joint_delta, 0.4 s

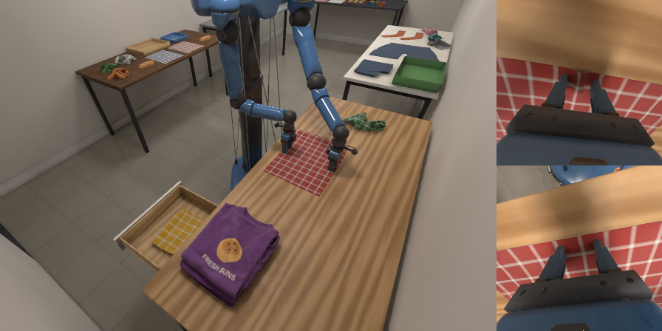R joints -36 -1 92 0 -91 9, 363 -14 814, 0 0 -100, -45 89 0, 54. L joints -11 40 31 0 -71 -142, 618 114 814, 0 0 -100, 45 -89 0, 45. Torso joints 767. Base. Camera 1313 -754 1798, -65 32 -68, 48 88 -4

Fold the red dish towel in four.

R501502494501503499492 L501507479500515499503 B500500500
